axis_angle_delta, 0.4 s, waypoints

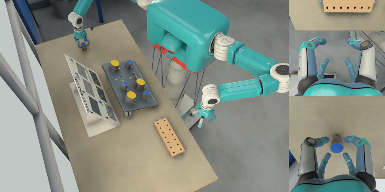R 365 -576 59, 0 1 -100, 90 43 0, 54, tips 0 -34 122, 33 0 123, 0 33 123, -33 0 123. L 323 402 215, 0 1 -100, 43 -90 -1, 70, tips 0 42 123, 42 0 123, 0 -42 123, -42 0 123. Base. Camera 926 605 1303, -38 -38 -84, -71 70 0

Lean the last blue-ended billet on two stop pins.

right position: -0.1 0.0 -1.7; gripper: 2.6; thumb: 0.0 1.3 0.0; index: -1.5 0.0 -0.1; middle: 0.0 -1.5 -0.1; ring: 1.4 0.0 -0.1
left position: 0.1 0.0 0.0; rotation: 0.25 -0.97 -0.05 0.2; gripper: 7.0; thumb: 0.0 0.0 0.0; index: 0.0 0.0 0.0; middle: 0.0 0.0 0.0; ring: 0.0 0.0 0.0
base: -0.1 0.0 -0.1
